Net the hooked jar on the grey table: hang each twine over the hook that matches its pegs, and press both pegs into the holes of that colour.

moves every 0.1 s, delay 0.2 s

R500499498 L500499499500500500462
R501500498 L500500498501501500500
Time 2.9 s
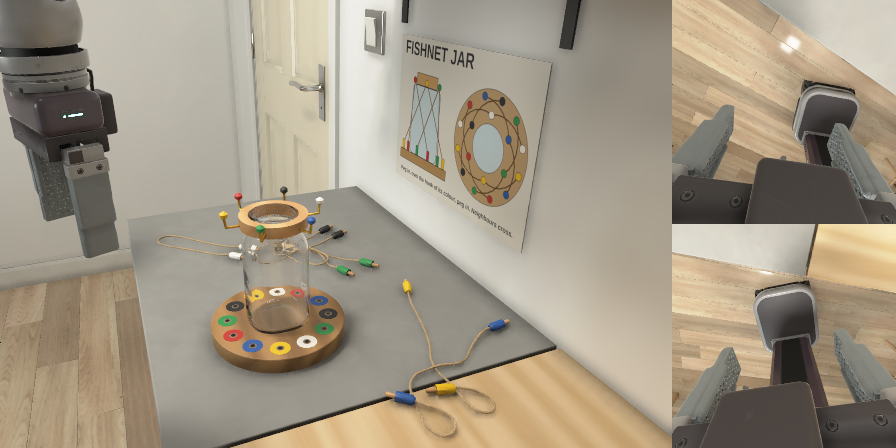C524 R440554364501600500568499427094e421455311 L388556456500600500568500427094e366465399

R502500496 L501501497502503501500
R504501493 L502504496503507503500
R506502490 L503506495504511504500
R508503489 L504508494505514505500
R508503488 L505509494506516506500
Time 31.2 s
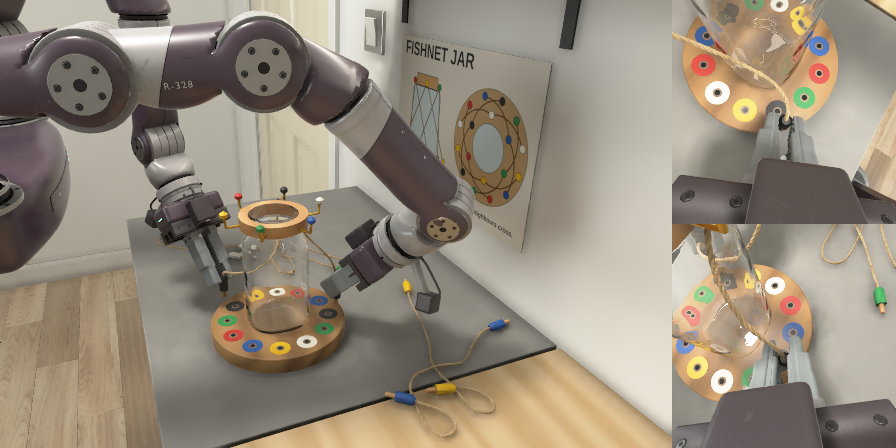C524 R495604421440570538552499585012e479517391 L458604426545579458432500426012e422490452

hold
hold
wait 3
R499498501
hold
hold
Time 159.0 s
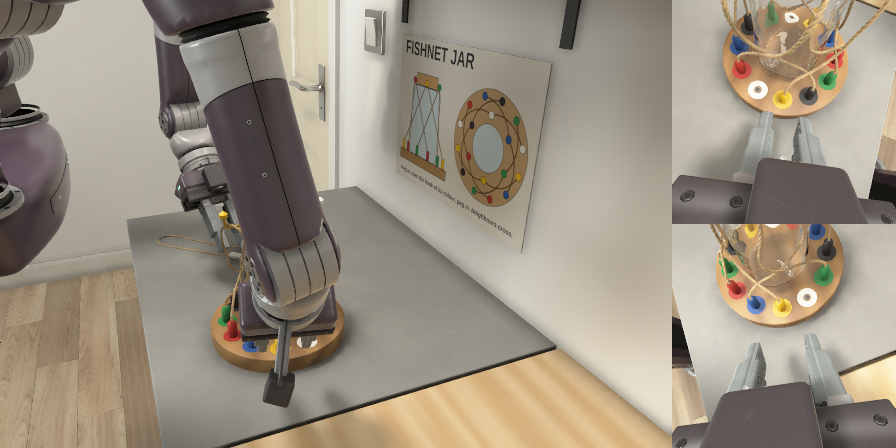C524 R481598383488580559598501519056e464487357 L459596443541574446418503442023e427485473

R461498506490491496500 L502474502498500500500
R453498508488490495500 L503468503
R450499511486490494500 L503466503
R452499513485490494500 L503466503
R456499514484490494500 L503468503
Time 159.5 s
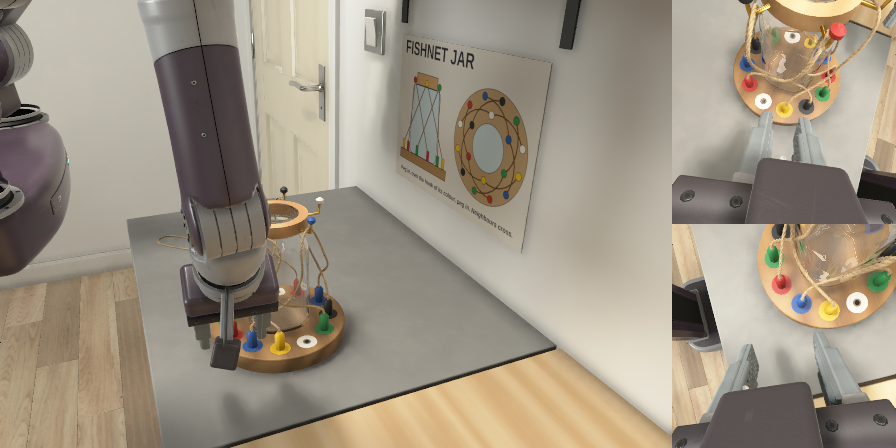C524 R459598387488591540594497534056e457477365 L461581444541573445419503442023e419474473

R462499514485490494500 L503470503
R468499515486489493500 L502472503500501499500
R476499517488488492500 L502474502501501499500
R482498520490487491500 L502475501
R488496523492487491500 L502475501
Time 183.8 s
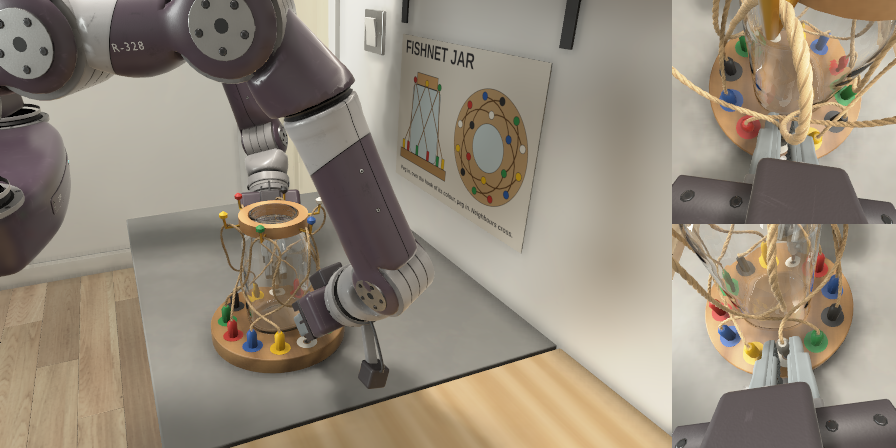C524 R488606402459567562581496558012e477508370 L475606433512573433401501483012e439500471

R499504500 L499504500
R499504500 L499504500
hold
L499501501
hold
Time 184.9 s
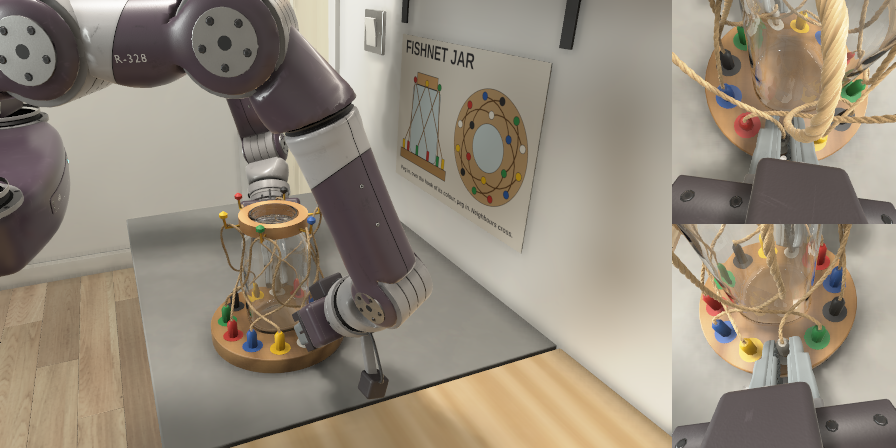C524 R488609402460567562581496558012e477510370 L475609433512573433401501483012e440504471

R499507501 L499507501
R499507501 L499507501
hold
hold
R499501501 L499501501
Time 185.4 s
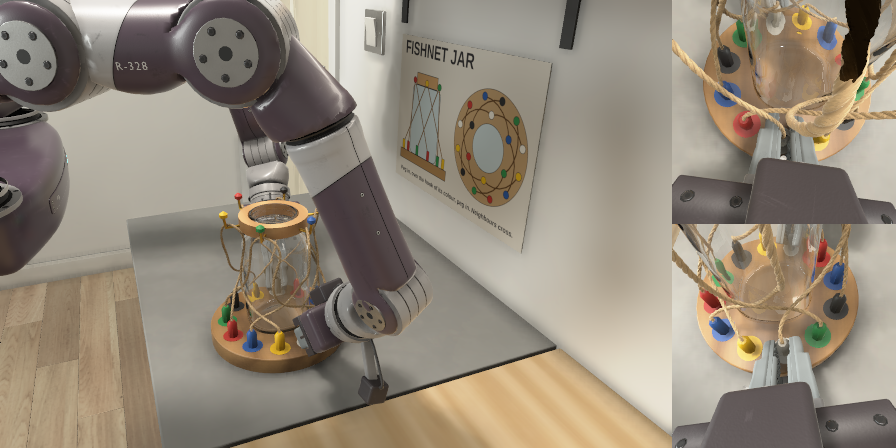C524 R488611402459567562581496558012e478512370 L475610433512573432401501483011e440505471

R499500501499500499511 L499500501501500500511
R499499501 L499499501
hold
hold
L497498501
R501497497 L497497505
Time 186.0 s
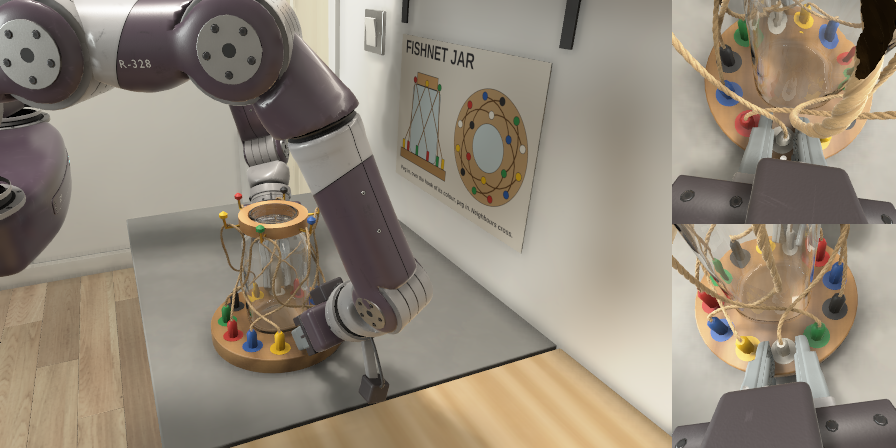C524 R488611402460568562581495558023e478511370 L476610434512573433401501483022e440504471

R505494492 L497495510
R509487485 L496488518
R512481480 L495481524
R512477479 L494476526
R511476481 L495476524
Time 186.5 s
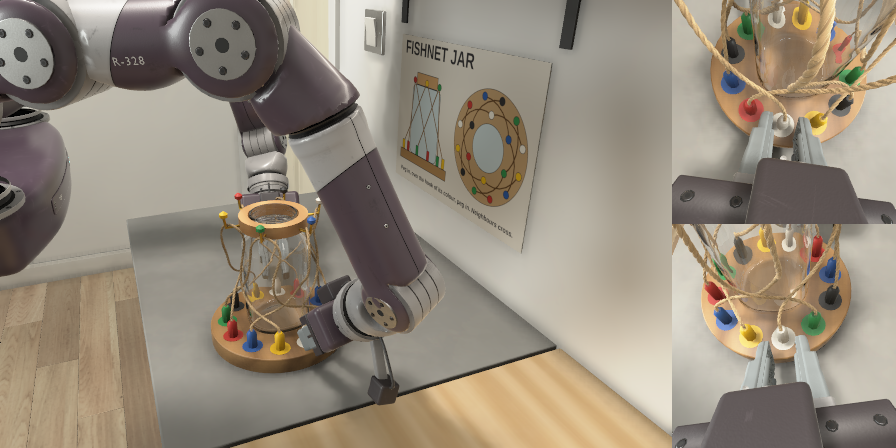C524 R492606396460568562581495558023e477509366 L474605441513573433401501483022e438500476

R508481486 L496481518500500500500
R505488491 L497488511
R502494497 L498494505
L499498502
hold
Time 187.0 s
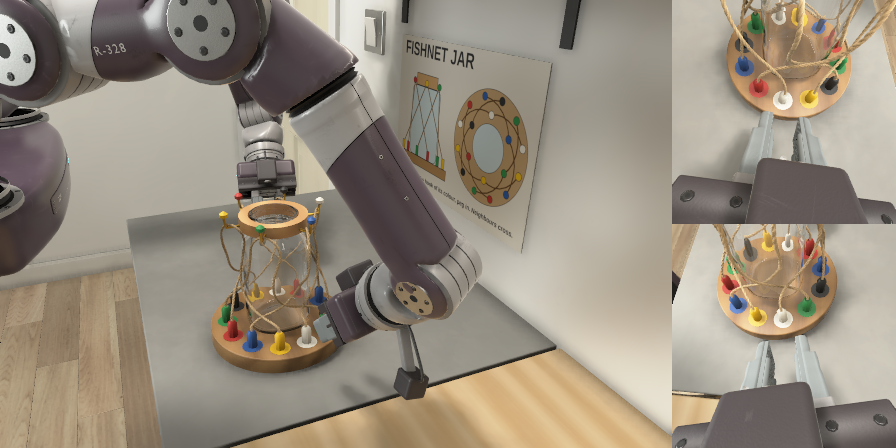C524 R497598389460568562582495558023e476506363 L473597449513573433402501483022e434493481

hold
R501494497500500500509 L498494505500500500509
R504487492500500500535 L497487510500500500536
R509477484 L495478519
R513469478500500500527 L494470526500500500526
R515465476 L494465529
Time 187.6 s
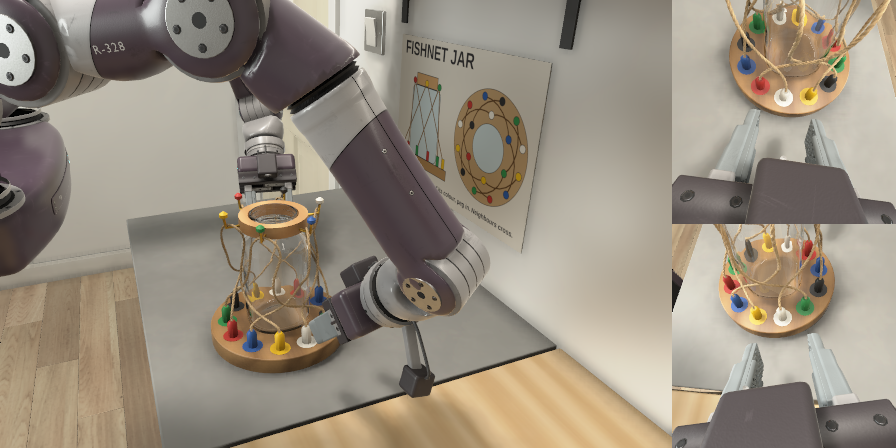C524 R498594387460568562581496558058e475504361 L472594452513573433402501483058e432489484

R513467477500500500509 L493466528500500500509
R510474483 L495475522
R506483489 L497484514
R502492495 L498492507
hold
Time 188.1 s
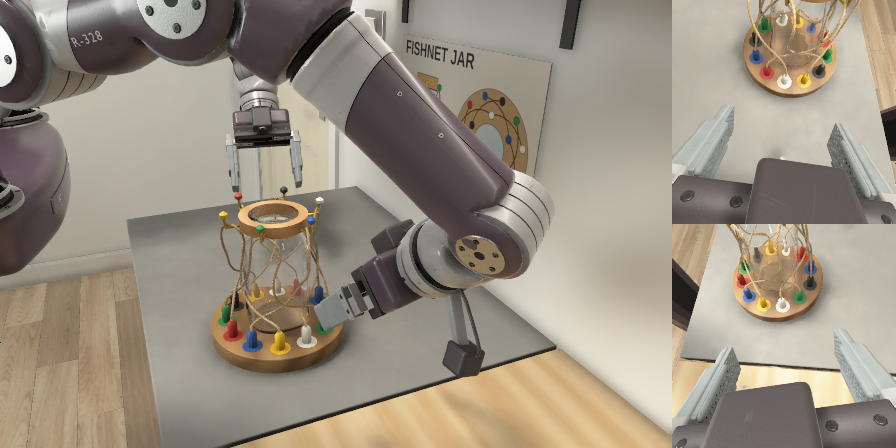C524 R506579375460568562582496557094e473502356 L469578465514573434402502482094e424479489

hold
hold
R499499501
hold
hold
hold
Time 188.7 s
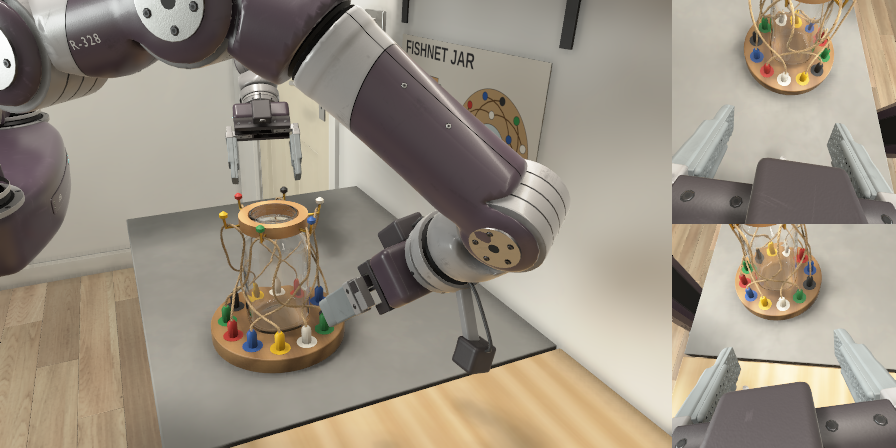C524 R506578374460568562582496558094e473502356 L469577466513573433402501482094e423479490

R498499501
hold
hold
hold
hold
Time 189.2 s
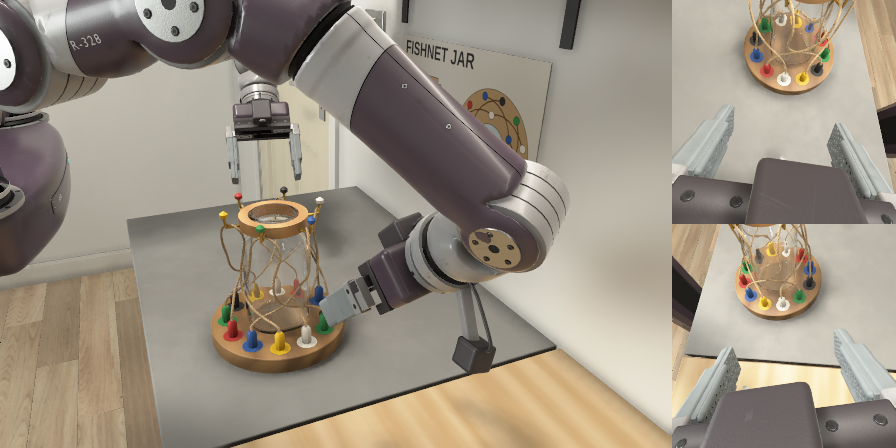C524 R506578375460568562582496558094e473502356 L469577466513573433402501482094e423479490

hold
hold
hold
hold
hold
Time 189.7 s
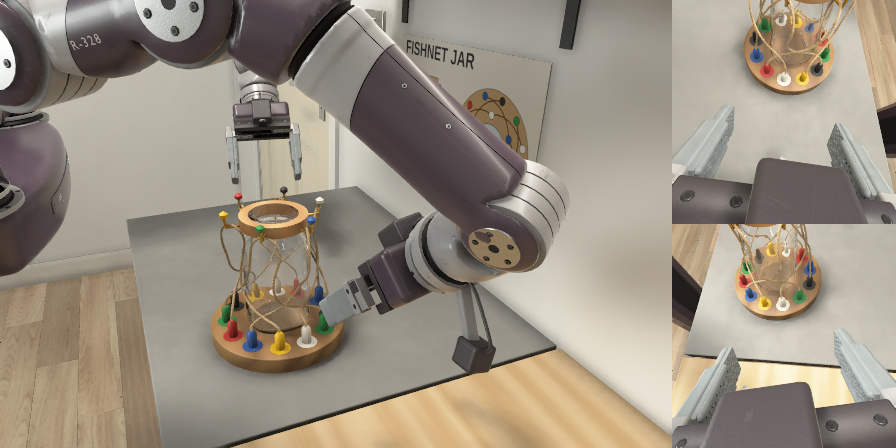C524 R506578375460568562582496558094e473502356 L469577466513573433402501482094e423479490

done
